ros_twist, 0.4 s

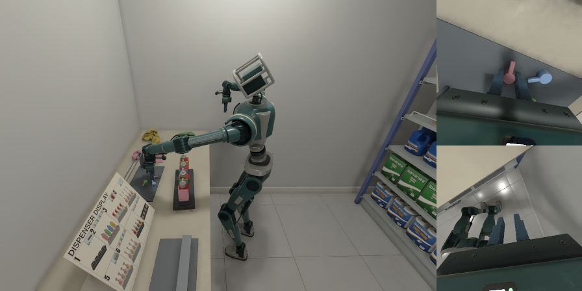R 333 -333 281, 0 0 -100, 18 -98 0, 22. L 556 378 22, 0 1 -100, -53 85 0, 24. Base. Camera -207 1205 883, 31 -81 -50, -93 -38 4

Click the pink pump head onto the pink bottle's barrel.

right_twist: {linear: {x: 0.000, y: 0.000, z: 0.000}, angular: {x: 0.00, y: 0.00, z: 0.00}}
right_gripper: {position: 0.022}
left_twist: {linear: {x: -0.005, y: 0.002, z: 0.050}, angular: {x: 0.00, y: 0.00, z: 0.00}}
left_gripper: {position: 0.014}
cmd_vel: {linear: {x: 0.000, y: 0.000}, angular: {z: 0.000}}
